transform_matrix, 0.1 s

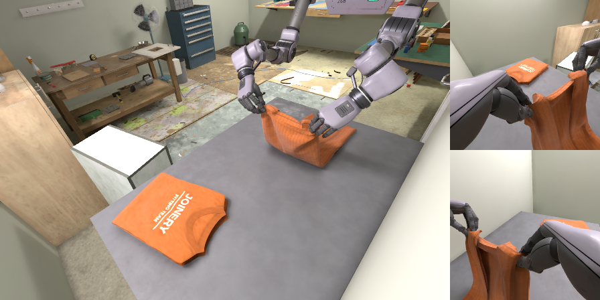R 665 -169 261, -2 64 -77, 100 2 -1, 1, tips 15 37 126, 21 53 126, 5 53 127, -11 48 122, -28 48 109. L 708 37 263, -23 -45 -87, -90 45 0, 1, tips 15 -38 125, 21 -54 127, 5 -54 127, -11 -48 122, -28 -48 110. Base. Camera 1354 153 696, -61 -47 -64, -54 84 -10
right matrix: -0.013 1.000 -0.018 0.665 0.770 0.022 0.638 -0.169 0.638 -0.006 -0.770 0.261; gripper: 0.001; thumb: 0.015 0.037 0.126; index: 0.021 0.053 0.126; middle: 0.005 0.053 0.127; ring: -0.011 0.048 0.122; little: -0.028 0.048 0.109
left matrix: -0.384 -0.895 -0.226 0.708 -0.776 0.445 -0.447 0.037 0.500 0.004 -0.866 0.263; gripper: 0.001; thumb: 0.015 -0.038 0.125; index: 0.021 -0.054 0.127; middle: 0.005 -0.054 0.127; ring: -0.011 -0.048 0.122; little: -0.028 -0.048 0.110
base: 0.000 0.000 0.000

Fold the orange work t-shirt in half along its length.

right matrix: -0.013 1.000 -0.018 0.665 0.769 0.022 0.638 -0.169 0.639 -0.005 -0.770 0.261; gripper: 0.000; thumb: 0.023 0.087 0.095; index: 0.019 0.023 0.111; middle: 0.005 0.037 0.118; ring: -0.010 0.048 0.122
left matrix: -0.384 -0.895 -0.226 0.708 -0.776 0.446 -0.447 0.037 0.501 0.004 -0.866 0.264; gripper: 0.000; thumb: 0.022 -0.086 0.095; index: 0.019 -0.025 0.111; middle: 0.005 -0.036 0.118; ring: -0.011 -0.047 0.121; little: -0.028 -0.049 0.109
